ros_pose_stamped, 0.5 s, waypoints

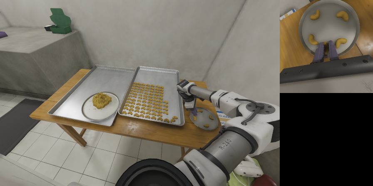R 762 -207 21, -11 -57 -81, -99 17 1, 15. Base. Camera 248 25 615, 68 22 -70, 30 -95 0
pose: {position: {x: 0.7615, y: -0.2070, z: 0.0208}, orientation: {x: 0.616, y: -0.726, z: 0.192, w: 0.237}}
gripper: {position: 0.0149}
base: {forward: 0.0000, left: 0.0000, turn_left: 0.000}

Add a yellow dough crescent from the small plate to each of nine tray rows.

pose: {position: {x: 0.7660, y: -0.1969, z: 0.0598}, orientation: {x: 0.660, y: -0.687, z: 0.207, w: 0.224}}
gripper: {position: 0.0134}
